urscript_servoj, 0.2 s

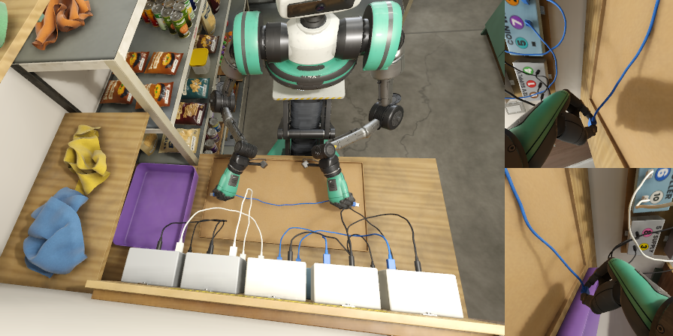R joints 6 30 -16 122 -19 -85 1, 462 -330 86, 7 -71 -71, 100 9 0, 2, tips 15 34 124, 16 58 126, 7 44 64, -10 41 57, -22 41 52. L joints 22 18 -46 112 -29 -96 12, 471 151 73, 15 69 -71, -98 20 -1, 2, tips 15 -35 124, 16 -60 126, 7 -44 66, -10 -41 58, -21 -40 53. Torso joints 296. Base. Camera 770 -41 1034, -40 -16 -90, -9 99 -14
servoj([0.0981, 0.5157, -0.2845, 2.1246, -0.3358, -1.4846, 0.0199]) # right
rq_move(250) # right
set_thumb([0.015, 0.034, 0.124]) # right
set_index([0.016, 0.058, 0.126]) # right
set_middle([0.007, 0.044, 0.064]) # right
set_ring([-0.010, 0.041, 0.057]) # right
set_little([-0.022, 0.041, 0.052]) # right
servoj([0.3891, 0.3159, -0.7981, 1.9522, -0.5023, -1.6828, 0.2073]) # left
rq_move(249) # left
set_thumb([0.015, -0.035, 0.124]) # left
set_index([0.016, -0.060, 0.126]) # left
set_middle([0.007, -0.044, 0.066]) # left
set_ring([-0.010, -0.041, 0.058]) # left
set_little([-0.021, -0.040, 0.053]) # left
set_torso([0.296])
set_base([0.000, 0.000, 0.0000])

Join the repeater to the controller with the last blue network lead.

servoj([0.1529, 0.5371, -0.2934, 2.2262, -0.2499, -1.5396, -0.0698]) # right
rq_move(255) # right
set_thumb([0.019, 0.051, 0.118]) # right
set_index([0.018, 0.040, 0.119]) # right
set_middle([0.007, 0.045, 0.063]) # right
servoj([0.4125, 0.3412, -0.8058, 2.0573, -0.4205, -1.6550, 0.0861]) # left
rq_move(255) # left
set_thumb([0.016, -0.042, 0.122]) # left
set_index([0.017, -0.052, 0.123]) # left
set_middle([0.007, -0.045, 0.064]) # left
set_little([-0.021, -0.041, 0.053]) # left
set_base([0.000, 0.000, -0.0002])
